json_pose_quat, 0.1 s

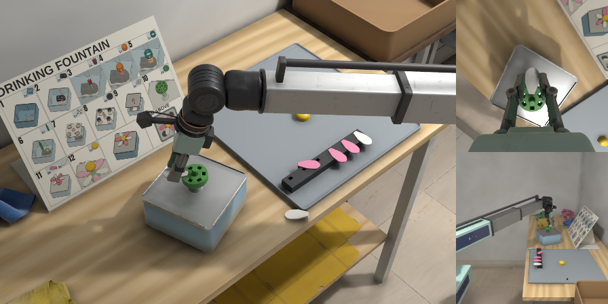R 839 -606 148, 24 -20 -95, -61 -79 1, 26. Base. Camera 1320 125 1109, -45 -52 -72, -76 65 0
{"arm": {"position": [0.839, -0.606, 0.148], "rotation": [0.057, 0.935, -0.317, 0.146], "gripper": 0.026}, "base": [0.000, 0.000, 0.000]}

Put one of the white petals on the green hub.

{"arm": {"gripper": 0.041}}
